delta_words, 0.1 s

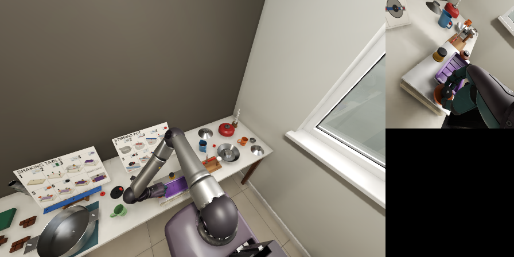R -210 874 294, 1 100 2, 82 -2 57, 26, tips 15 25 124, 24 66 126, 7 66 126, -10 40 66, -21 39 59. Base. Camera 987, 0 71 71, 100 0 0

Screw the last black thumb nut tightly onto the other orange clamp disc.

R down 1 away 1 cw 3 close 18t500503500i500497500m500494500r500500500l501500500 B500500500
